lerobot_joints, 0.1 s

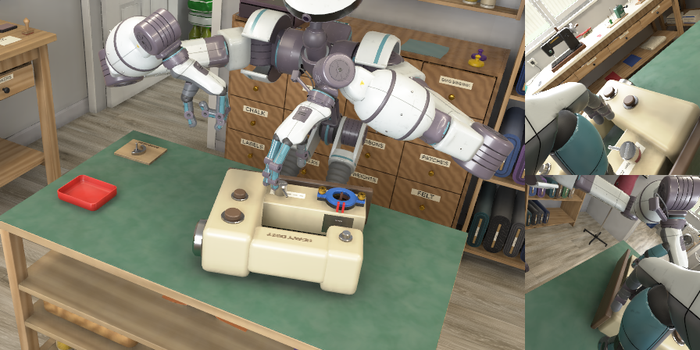R joints 121 38 -56 95 116 -95 -42, 690 -91 212, 0 0 -100, -27 96 0, 26, tips 21 26 153, 22 90 154, 9 54 93. L joints 120 50 -60 118 67 -91 50, 727 150 168, 2 0 -100, -98 20 -2, 110, tips 22 6 153, 34 -123 155, 9 -126 154. Torso joints 277. Base. Camera 1873 537 874, -80 -31 -52, -41 91 8
{"right_j1.pos": 121.2, "right_j2.pos": 38.5, "right_j3.pos": -56.1, "right_j4.pos": 94.9, "right_j5.pos": 116.0, "right_j6.pos": -94.7, "right_j7.pos": -42.0, "right_grip.pos": 22, "right_thumb_x.pos": 21.4, "right_thumb_y.pos": 25.9, "right_thumb_z.pos": 152.9, "right_index_x.pos": 22.1, "right_index_y.pos": 90.3, "right_index_z.pos": 154.4, "right_middle_x.pos": 8.6, "right_middle_y.pos": 54.3, "right_middle_z.pos": 93.0, "left_j1.pos": 119.9, "left_j2.pos": 49.7, "left_j3.pos": -60.4, "left_j4.pos": 117.6, "left_j5.pos": 66.7, "left_j6.pos": -90.6, "left_j7.pos": 50.2, "left_grip.pos": 93, "left_thumb_x.pos": 22.0, "left_thumb_y.pos": 6.1, "left_thumb_z.pos": 152.8, "left_index_x.pos": 33.6, "left_index_y.pos": -122.8, "left_index_z.pos": 154.7, "left_middle_x.pos": 8.9, "left_middle_y.pos": -126.4, "left_middle_z.pos": 154.0, "t1.pos": 277.2, "forward.pos": 0.0, "left.pos": 0.0, "turn_left.pos": 0.0}

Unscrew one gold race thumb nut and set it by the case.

{"right_j1.pos": 121.1, "right_j2.pos": 38.5, "right_j3.pos": -56.1, "right_j4.pos": 94.9, "right_j5.pos": 116.0, "right_j6.pos": -94.8, "right_j7.pos": -42.1, "right_grip.pos": 22, "right_thumb_x.pos": 21.4, "right_thumb_y.pos": 25.7, "right_thumb_z.pos": 152.9, "right_index_x.pos": 21.8, "right_index_y.pos": 89.6, "right_index_z.pos": 154.5, "right_middle_x.pos": 8.5, "right_middle_y.pos": 54.3, "right_middle_z.pos": 93.8, "left_j1.pos": 118.0, "left_j2.pos": 52.8, "left_j3.pos": -58.0, "left_j4.pos": 116.4, "left_j5.pos": 73.2, "left_j6.pos": -84.4, "left_j7.pos": 36.3, "left_grip.pos": 77, "left_thumb_x.pos": 20.9, "left_thumb_y.pos": -4.8, "left_thumb_z.pos": 152.8, "left_index_x.pos": 33.6, "left_index_y.pos": -112.8, "left_index_z.pos": 154.6, "left_middle_x.pos": 8.9, "left_middle_y.pos": -115.4, "left_middle_z.pos": 154.0, "t1.pos": 277.4, "forward.pos": -0.1, "left.pos": 0.0, "turn_left.pos": 0.0}
